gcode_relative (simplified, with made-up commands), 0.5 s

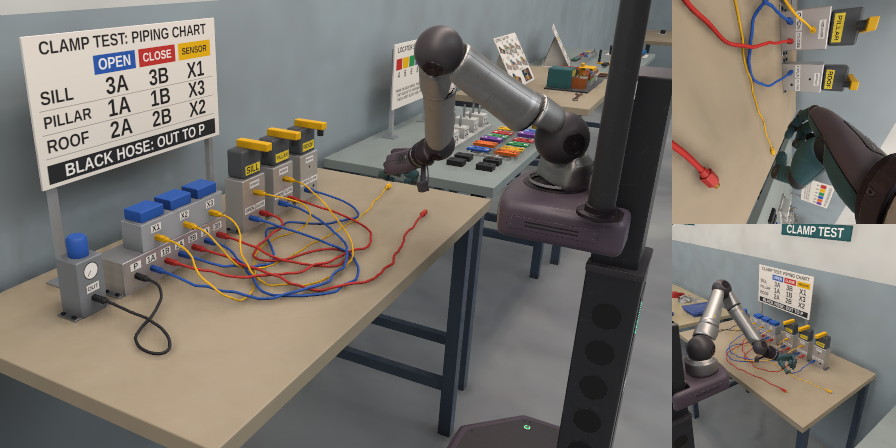R 503 -149 92, 19 -71 -68, 97 25 1, 12, tips 17 28 106, 17 67 108, 6 44 74, -10 40 66, -21 39 60. Base. Camera -214 1517 671, 45 -82 -37, -87 -49 2

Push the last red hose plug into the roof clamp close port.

G91 G1 X-49.6 Y-11.3 Z-42.3 A-0.4 B0.6 C-6.5 S12.6
